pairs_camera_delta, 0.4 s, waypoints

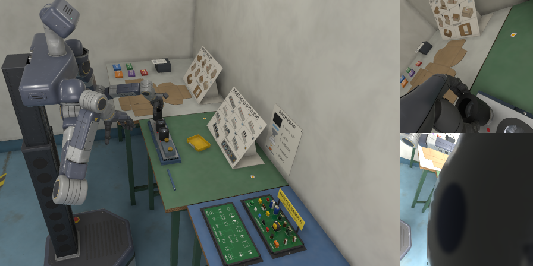R -327 3 1244, -6 81 58, 42 -50 76, 96, tips 15 -12 123, 21 106 124, 4 106 125, -13 107 122, -28 104 102. L -252 -129 1883, -7 82 57, -28 54 -79, 50, tips 16 -15 124, 23 -79 125, 6 -80 125, -11 -43 56, -22 -42 51. Base. Camera 1106, 7 -82 -57

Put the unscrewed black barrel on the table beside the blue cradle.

R: position x=+0 y=+0 z=+0 rotation rx=+0.2 ry=+0.3 rz=+0.2 thumb thumb_x=+0 thumb_y=+0 thumb_z=+0 index index_x=+0 index_y=+0 index_z=+0 ring ring_x=+0 ring_y=+0 ring_z=+0 | L: position x=+10 y=-37 z=-29 rotation rx=+0.0 ry=+0.3 rz=-0.1 grip=-16 thumb thumb_x=+0 thumb_y=-13 thumb_z=-2 index index_x=+0 index_y=+7 index_z=-1 middle middle_x=+0 middle_y=+6 middle_z=-1 ring ring_x=+0 ring_y=+0 ring_z=+0 little little_x=+0 little_y=+0 little_z=+0 | base forward=+0 left=+0 turn_left=+0.0
